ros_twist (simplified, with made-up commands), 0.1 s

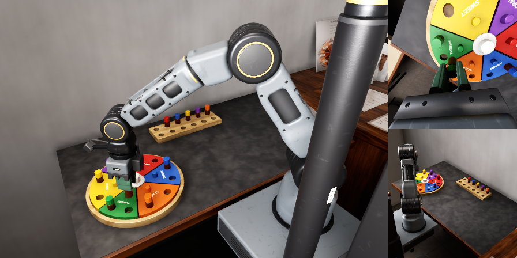R 332 389 110, 4 5 -100, 79 -61 0, 19. Base. Camera -251 493 621, 74 -41 -53, -50 -87 -3

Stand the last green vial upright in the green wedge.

twist: {linear: {x: -0.041, y: 0.020, z: -0.066}, angular: {x: 0.00, y: 0.04, z: 0.07}}
gripper: {position: 0.000}
cmd_vel: {linear: {x: 0.000, y: 0.000}, angular: {z: 0.00}}
